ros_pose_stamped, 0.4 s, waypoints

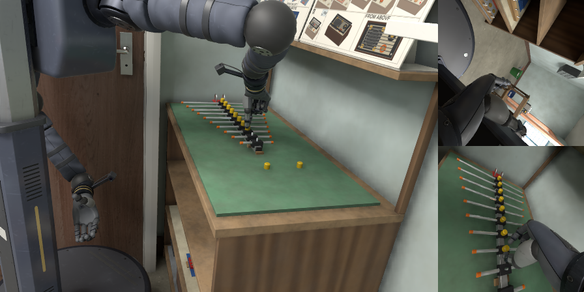R 443 -347 866, 0 0 -100, 94 34 0, 11, tips 15 28 125, 16 65 125, 7 45 63, -10 42 56, -22 42 51. L 0 -103 621, -67 -57 48, 5 61 79, 96, tips 15 12 123, 21 -106 124, 4 -106 125, -13 -107 122, -28 -104 102. Base. Camera -488 -865 1217, 77 51 -38, 58 -81 9
right_pose: {position: {x: 0.4428, y: -0.3473, z: 0.8663}, orientation: {x: -0.573, y: -0.819, z: 0.001, w: 0.002}}
right_gripper: {position: 0.0113}
right_thumb: {thumb_x: 0.0153, thumb_y: 0.0285, thumb_z: 0.1245}
right_index: {index_x: 0.0159, index_y: 0.0645, index_z: 0.1253}
right_middle: {middle_x: 0.0069, middle_y: 0.0450, middle_z: 0.0625}
right_ring: {ring_x: -0.0096, ring_y: 0.0419, ring_z: 0.0563}
right_little: {little_x: -0.0220, little_y: 0.0418, little_z: 0.0511}
left_pose: {position: {x: -0.0003, y: -0.1033, z: 0.6210}, orientation: {x: 0.403, y: -0.312, z: -0.178, w: 0.842}}
left_gripper: {position: 0.0960}
left_thumb: {thumb_x: 0.0150, thumb_y: 0.0120, thumb_z: 0.1231}
left_index: {index_x: 0.0211, index_y: -0.1057, index_z: 0.1242}
left_middle: {middle_x: 0.0040, middle_y: -0.1062, middle_z: 0.1253}
left_ring: {ring_x: -0.0126, ring_y: -0.1069, ring_z: 0.1215}
left_little: {little_x: -0.0281, little_y: -0.1044, little_z: 0.1022}
base: {forward: 0.0000, left: 0.0000, turn_left: 0.000}

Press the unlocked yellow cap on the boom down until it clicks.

right_pose: {position: {x: 0.4266, y: -0.3558, z: 0.8739}, orientation: {x: -0.573, y: -0.819, z: 0.000, w: 0.002}}
right_gripper: {position: 0.0118}
right_thumb: {thumb_x: 0.0154, thumb_y: 0.0278, thumb_z: 0.1245}
right_index: {index_x: 0.0149, index_y: 0.0655, index_z: 0.1253}
right_middle: {middle_x: 0.0059, middle_y: 0.0445, middle_z: 0.0700}
right_ring: {ring_x: -0.0095, ring_y: 0.0408, ring_z: 0.0644}
right_little: {little_x: -0.0222, little_y: 0.0403, little_z: 0.0569}
left_pose: {position: {x: -0.0003, y: -0.1032, z: 0.6210}, orientation: {x: 0.403, y: -0.312, z: -0.178, w: 0.842}}
